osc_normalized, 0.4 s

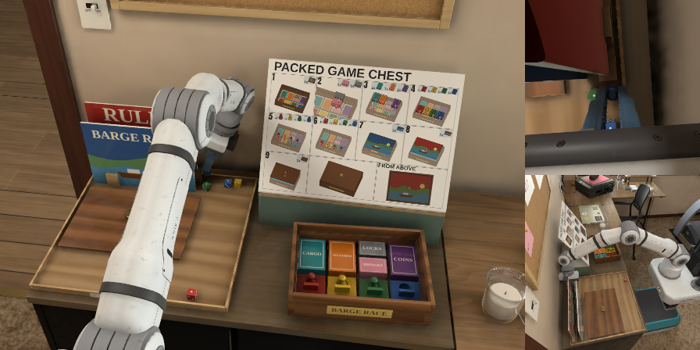R 749 32 67, 0 36 -93, 100 0 0, 14. Base. Camera -395 -282 1007, 76 12 -64, 15 -99 0

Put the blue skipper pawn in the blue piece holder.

[-0.038, -0.071, 0.080, -0.181, 0.091, 0.020, 1.00, 0.000, 0.000, 0.000]
